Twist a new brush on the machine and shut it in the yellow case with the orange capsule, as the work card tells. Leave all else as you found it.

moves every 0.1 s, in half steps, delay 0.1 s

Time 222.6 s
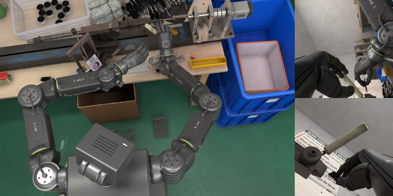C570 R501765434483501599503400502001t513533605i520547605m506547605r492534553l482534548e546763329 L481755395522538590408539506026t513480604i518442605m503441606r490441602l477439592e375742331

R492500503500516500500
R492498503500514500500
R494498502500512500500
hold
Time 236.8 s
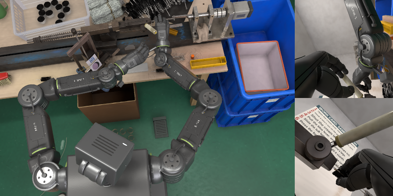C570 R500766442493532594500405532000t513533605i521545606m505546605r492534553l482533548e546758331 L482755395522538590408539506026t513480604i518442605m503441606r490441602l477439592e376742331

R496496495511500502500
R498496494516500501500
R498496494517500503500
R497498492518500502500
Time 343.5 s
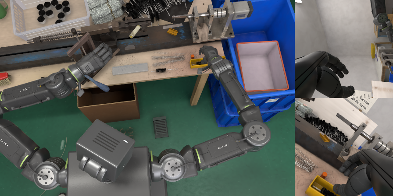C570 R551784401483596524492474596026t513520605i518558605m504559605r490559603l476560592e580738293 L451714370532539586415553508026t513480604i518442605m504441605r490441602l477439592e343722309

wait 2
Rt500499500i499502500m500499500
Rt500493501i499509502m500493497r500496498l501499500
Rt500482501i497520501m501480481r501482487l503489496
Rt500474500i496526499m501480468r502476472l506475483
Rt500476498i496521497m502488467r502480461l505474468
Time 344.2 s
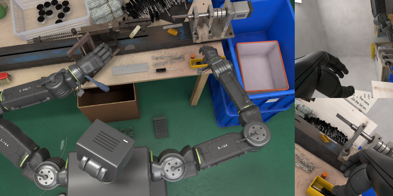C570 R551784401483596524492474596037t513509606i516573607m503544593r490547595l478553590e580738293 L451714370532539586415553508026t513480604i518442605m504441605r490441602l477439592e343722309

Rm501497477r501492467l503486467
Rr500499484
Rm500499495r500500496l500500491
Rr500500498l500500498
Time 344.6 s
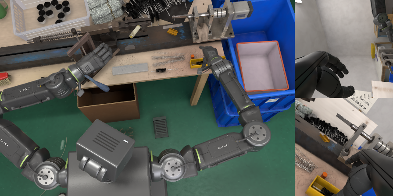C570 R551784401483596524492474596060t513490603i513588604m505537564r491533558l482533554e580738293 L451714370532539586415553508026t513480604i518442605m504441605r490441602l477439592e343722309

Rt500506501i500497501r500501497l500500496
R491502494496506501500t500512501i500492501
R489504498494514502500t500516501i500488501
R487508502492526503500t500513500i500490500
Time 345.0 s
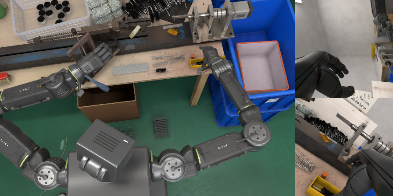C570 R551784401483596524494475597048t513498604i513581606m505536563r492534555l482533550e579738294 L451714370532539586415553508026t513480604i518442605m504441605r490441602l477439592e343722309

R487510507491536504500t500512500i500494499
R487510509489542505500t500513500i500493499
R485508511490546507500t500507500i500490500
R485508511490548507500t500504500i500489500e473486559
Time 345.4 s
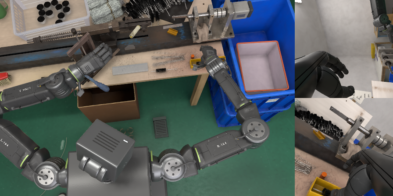C570 R550785403485596522513480597027t513514605i513571606m505536563r492534555l482533550e578736298 L451714370532539586415553508026t513480604i518442605m504441605r490441602l477439592e343722309

R487508512490548507500t500502500i500495500e469486564
R487510512489548505500t500502500i500495500e466486566
R487510512489548505500i500496499e463484566
R485510511487546507500t501515497i501482496m500500498r500500499l501500499e462488564
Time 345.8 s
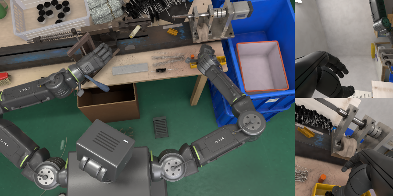C570 R548787406487597520539487591020t513517605i513562606m505536563r492534555l482533550e574734305 L451714370532539586415553508026t513480604i518442605m504441605r490441602l477439592e343722309

R485508511487546507500t500502499i500496499m500501500r500500501l501500500
R487508509487546507500t500499501i500503501r500500501
R487510509487548507500t499494501i499509502m500500501
R487510509489548505500t500497501
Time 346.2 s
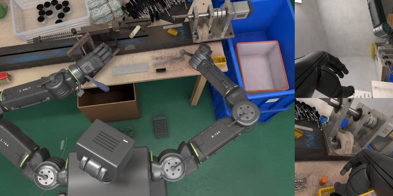C570 R547788408487598517562494578015t513520604i513557605m505537562r492534556l482533550e569731313 L451714370532539586415553508026t513480604i518442605m504441605r490441602l477439592e343722309

R485510511487548507500
R485510511489546505500
R485510511487546507500
R489508508489540505500
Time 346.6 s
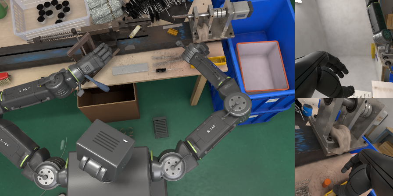C570 R545790410488598514580502560017t513519605i513560605m505536562r492534556l483533550e563730321 L451714370532539586415553508026t513480604i518442605m504441605r490441602l477439592e343722309

R489506505492532506500e452506549
R493504500495520504500
hold
hold
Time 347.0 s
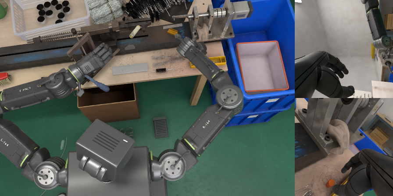C570 R544791412487598512589506545017t513519605i513560605m505536562r492534556l483533550e559729325 L451714370532539586415553508026t513480604i518442605m504441605r490441602l477439592e343722309

hold
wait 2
R498508497
R496520498
R496536498499500498500
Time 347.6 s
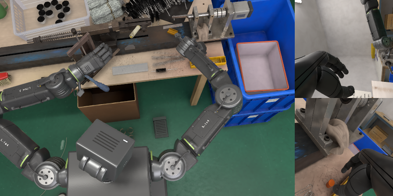C570 R544791412487598512589506544017t513519605i513560605m505536562r492534556l483533550e558730325 L451714370532539586415553508026t513480604i518442605m504441605r490441602l477439592e343722309

R494546499
R494548499
R493540497
R495532496
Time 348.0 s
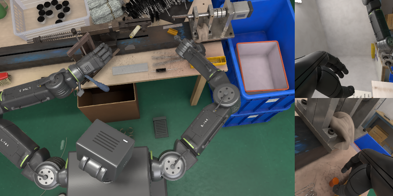C570 R543798413488599511589506544017t513519605i513560605m505536562r492534556l483533550e557733327 L451714370532539586415553508026t513480604i518442605m504441605r490441602l477439592e343722309

R496522495
hold
hold
hold
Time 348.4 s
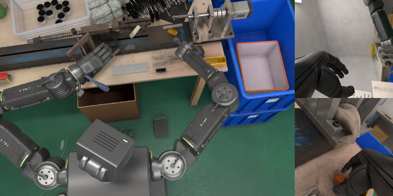C570 R543802413488599511589506544017t513519605i513560605m505536562r492534556l483533550e557734327 L451714370532539586415553508026t513480604i518442605m504441605r490441602l477439592e343722309

hold
Rt500507500i500495500
hold
Rt500506500i500494500
Rt500505500i500494500
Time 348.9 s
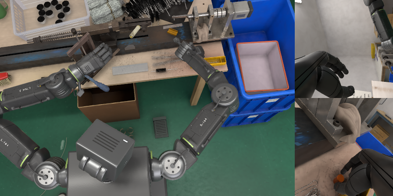C570 R543802413488599512589506544009t513525605i513556606m505536562r492534556l483533550e557734327 L451714370532539586415553508026t513480604i518442605m504441605r490441602l477439592e343722309

Rt500505500i500494500
Rt500505500i501494500
Rt500503499i501496499
Rt500506497i501493497m500500498r500500498l500500498
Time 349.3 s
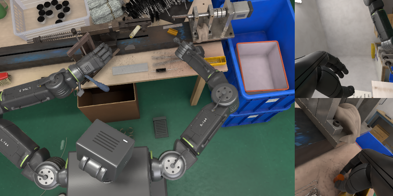C570 R543802413488599512589506544005t513527605i513552606m505536562r492534556l483533550e557734327 L451714370532539586415553508026t513480604i518442605m504441605r490441602l477439592e343722309

Rm500500497
Rt501509498i501492498r500500497l500500498
Rm500500497l500500498
hold
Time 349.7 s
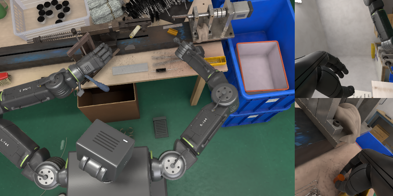C570 R543802413488599512589506544004t513527605i513552606m505536559r492534553l482533548e557734327 L451714370532539586415553508026t513480604i518442605m504441605r490441602l477439592e343722309

Rm500500497r500500498l500500498
hold
hold
R496488495r500501498l500501499
R498472494
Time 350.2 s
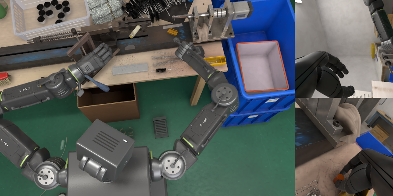C570 R543802413488599512589506544004t513528605i513552606m505537556r492534551l482533546e557734327 L451714370532539586415553508026t513480604i518442605m504441605r490441602l477439592e343722309

R498448494500502500500
R504434492
R525436487500506500500e498488501
R552448480500512500500e509492491
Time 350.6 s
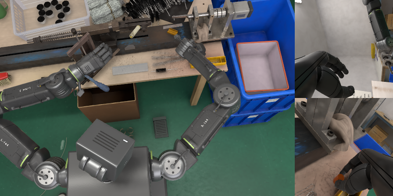C570 R544793413488599512590506543004t513528605i513552606m505537556r492535550l482534545e558731325 L451714370532539586415553508026t513480604i518442605m504441605r490441602l477439592e343722309

R583464472500518500500e517498483
R605476464500522500500
R618482462500524500500
R618486462500524500500
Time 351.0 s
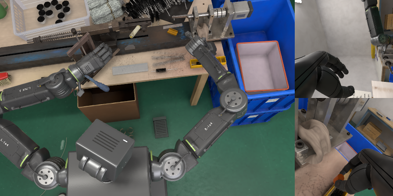C570 R560788409489598514594506533004t513528605i513552606m505537556r492535550l482534545e564729319 L451714370532539586415553508026t513480604i518442605m504441605r490441602l477439592e343722309

R612494471497522500500
R603502483497520500500
R585508491497516500500
R564510496500512500500
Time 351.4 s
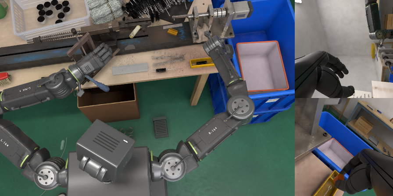C570 R577787406490599514597507522004t513528605i513552606m505537556r492535550l482534545e568731315 L451714370532539586415553508026t513480604i518442605m504441605r490441602l477439592e343722309

R536506496
hold
hold
hold
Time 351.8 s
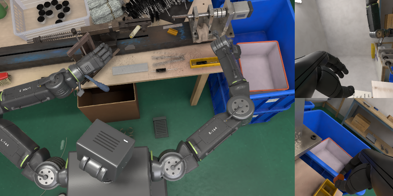C570 R583788406490598515598507520004t513528605i513552606m505537556r492535550l482534545e568732315 L451714370532539586415553508026t513480604i518442605m504441605r490441602l477439592e343722309

hold
R493506493499500498500
R487514492
R481524491
R478532494
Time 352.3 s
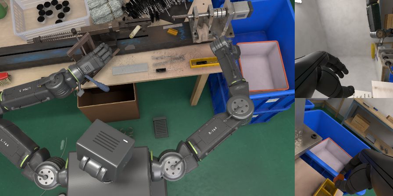C570 R582790406491599514598506520004t513528605i513552606m505537556r492535550l482534545e568733315 L451714370532539586415553508026t513480604i518442605m504441605r490441602l477439592e343722309

R483532493e474516536
R487530492
R493526493
R494524492
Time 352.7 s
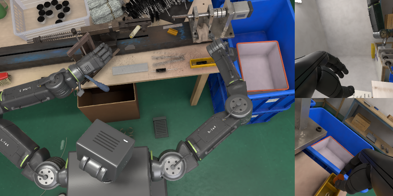C570 R580795406491599514598506520004t513528605i513552606m505537556r492535550l482534545e567733316 L451714370532539586415553508026t513480604i518442605m504441605r490441602l477439592e343722309

R497520492
R497516492
hold
hold
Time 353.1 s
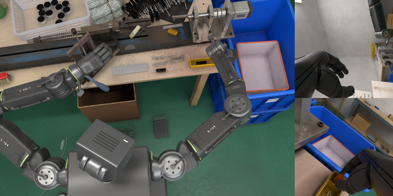C570 R580798406491599514598506520004t513528605i513552606m505537556r492535550l482534545e567734317 L451714370532539586415553508026t513480604i518442605m504441605r490441602l477439592e343722309

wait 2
Rt500504499i500496499
Rt500499500i500499500
R497500492i500501500
Rt500499500i500502500
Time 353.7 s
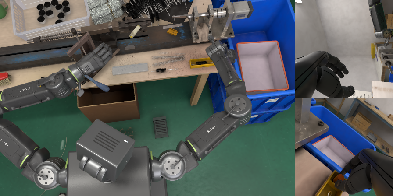C570 R580798406491599514598506520006t513526605i513552606m505537556r492535550l482534545e567734317 L451714370532539586415553508026t513480604i518442605m504441605r490441602l477439592e343722309

Rt500498500i500503500
Rt500497500i500503500
Rt500495500i500505500m500500502r500500502l500500501
Ri500503499m500501503r500499503
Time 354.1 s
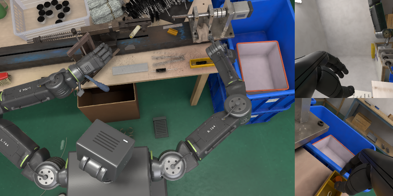C570 R580798406491599514598506520010t513524605i513555606m505537556r492535550l482534545e567734317 L451714370532539586415553508026t513480604i518442605m504441605r490441602l477439592e343722309

Rt500498499m500501503r500498503
Rm500501503r500499503l500500501
Ri499500500m500500502l500500501
Rl500500501
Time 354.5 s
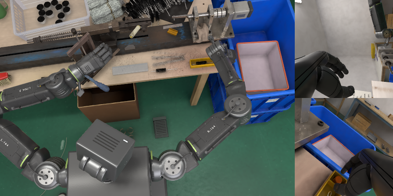C570 R580798406491599514598506520014t513521604i512558605m505537561r492533554l481534547e567734317 L451714370532539586415553508026t513480604i518442605m504441605r490441602l477439592e343722309

Rm500500501r500500501l500500501
Ri500499500m500500501r500501502l501499503
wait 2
R495478494m500500501
R494458492500498500500
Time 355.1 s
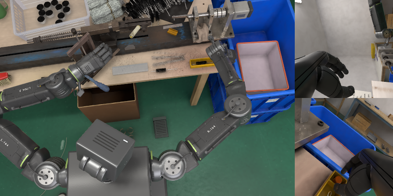C570 R580798406491599514598506520014t513521604i513558605m505537562r492534556l482533550e567734317 L451714370532539586415553508026t513480604i518442605m504441605r490441602l477439592e343722309

R483448490505488496500
R472452488508476494500
R462466488510464490500
R457474489512458489500
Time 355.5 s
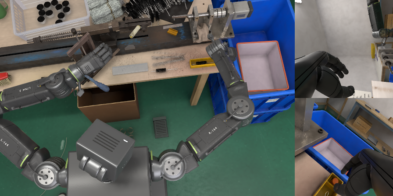C570 R578790406492598517596503527014t513521604i513557605m505537562r492534556l482533550e570732312 L451714370532539586415553508026t513480604i518442605m504441605r490441602l477439592e343722309

R453482489513456488500
R450484489516454488500
R449486487516454488500e509506486
R451486486513454488500
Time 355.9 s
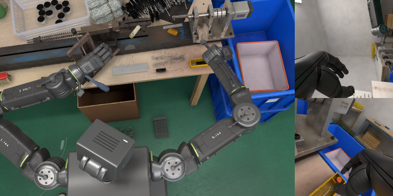C570 R571787405494597523587494550014t513521604i513557605m505537562r492534556l482533550e574733306 L451714370532539586415553508026t513480604i518442605m504441605r490441602l477439592e343722309

R451484486513454488500
R451486486513454488500
R445486488513454488500
R435490488512454489500
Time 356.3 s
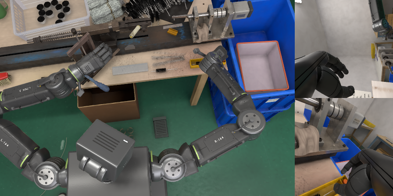C570 R563784404495596529571483569014t513521604i513557605m505537562r492534556l482533550e576734301 L451714370532539586415553508026t513480604i518442605m504441605r490441602l477439592e343722309

R417492488506454488500
R400496488503454488500
R381500489498452487500
R367504490495452486500e475486550
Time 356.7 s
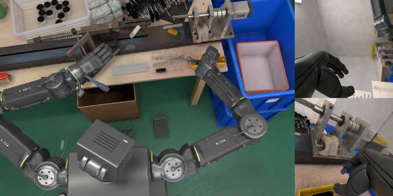C570 R551783403494595532550475583014t513521604i513557605m505537562r492534556l482533550e576735301 L451714370532539586415553508026t513480604i518442605m504441605r490441602l477439592e343722309

R360506490494454485500e467480561
R354506489494454485500e459476569
R354508489494454485500e452480574
R354506489492454486500e448480575
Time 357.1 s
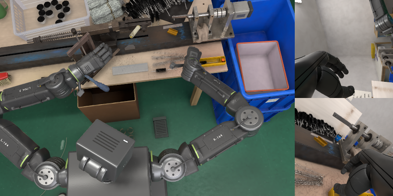C570 R529784402495596527524475594014t513521604i513557605m505537562r492534556l482533550e571731309 L451714370532539586415553508026t513480604i518442605m504441605r490441602l477439592e343722309

R354508489492456486500e442482576
R355510491491460487500e433480578
R354516492489466488500
R355520493487474492500
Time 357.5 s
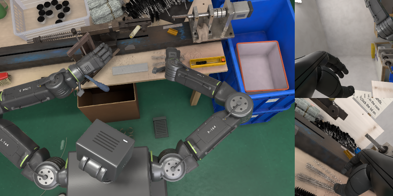C570 R506785401497598522500478598014t513521604i513557605m505537562r492534556l482533550e561726321 L451714370532539586415553508026t513480604i518442605m504441605r490441602l477439592e343722309

R356526495484484494500
R358532498483492497500e395502580
R358536498482498498500
R362538500482500498500
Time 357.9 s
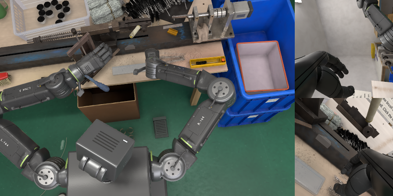C570 R483789400499599513490487599014t513521604i513557605m505537562r492534556l482533550e545724334 L451714370532539586415553508026t513480604i518442605m504441605r490441602l477439592e343722309

R380532498484500499500
R406526496487500499500
R442516495
hold
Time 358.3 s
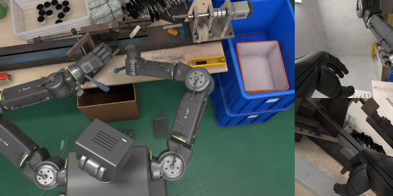C570 R465794401500600504490496599014t513521604i513557605m505537562r492534556l482533550e530726341 L451714370532539586415553508026t513480604i518442605m504441605r490441602l477439592e343722309

hold
R496502495
hold
hold
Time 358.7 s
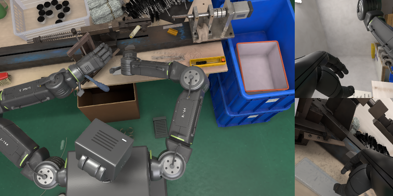C570 R463795400499600504490496599014t513521604i513557605m505537562r492534556l482533550e529727342 L452714370532539586415553508026t513480604i518442605m504441605r490441602l477439592e343722309

Rt500499501i500501501
Rt500493502i500509502m499500510r500499504l500500501
Rt500482501i501519501m498512529r499500520l501498512
Rt500474499i504526498m498531539r497523542l499508532
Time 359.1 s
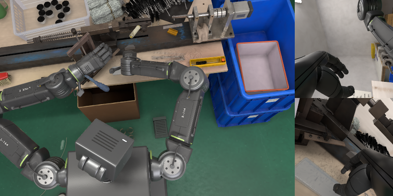C570 R463795400499600504490496599020t513517605i513563607m505536568r492533558l482533551e529727342 L451714370532539586415553508026t513480604i518442605m504441605r490441602l477439592e343722309

Rt500475497i504522497m499548531r497551541l494534539
Ri504514497m500537514r499551524l493554523
Rm500525503r500531505l493545505
Rm500511500r501514498l499522496
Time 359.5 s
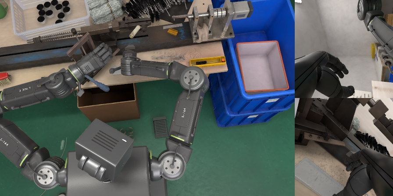C570 R463795400499600504490496599081t512491603i517588604m503582605r489580604l477572591e529727342 L451714370532539586415553508026t513480604i518442605m504441605r490441602l477439592e343722309

Rr500507499l501507497
Rl501504498
hold
hold
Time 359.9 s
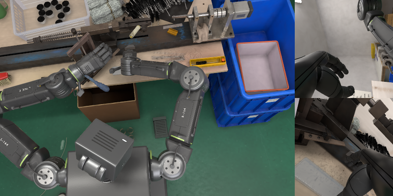C570 R463795400499600504490496599081t512489603i518590604m503590606r490590602l476588586e529727342 L451714370532539586415553508026t513480604i518442605m504441605r490441602l477439592e343722309

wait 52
R498508494t500511502i500490502m500495500r500495500l501497502
R499516488m500489500r500490500l501492504
R499530486499498498500i500492501m500489500r500488500l501491504e502520503
R500538483t500505500i500496500m500495500r500496500l500496502e507526503
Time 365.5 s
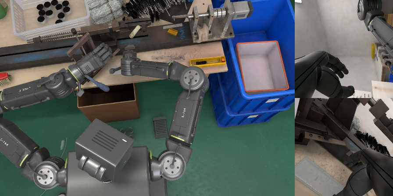C570 R463796400499600504490496599071t513498605i518581606m503582606r490582602l477582589e529728342 L451714370532539586415553508026t513480604i518442605m504441605r490441602l477439592e343722309

R498540484t500504500i500496500m500495500r500496500l500498501e505532504
R498536487i500499500m500499500l500498501e505534504
R499530491t501519499i500490500m500494499e501530504
R498524494t500505500i500498500m500499500
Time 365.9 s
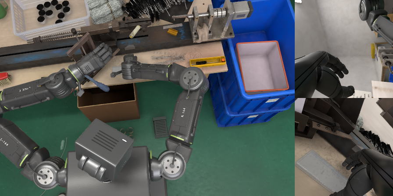C570 R463802398500600503489497599062t513503605i518577606m503577606r490577602l477578591e529730342 L451714370532539586415553508026t513480604i518442605m504441605r490441602l477439592e343722309

Rt501518499i500490500m500494500
Rt499491500i500504500m500501500
hold
Rt499486500
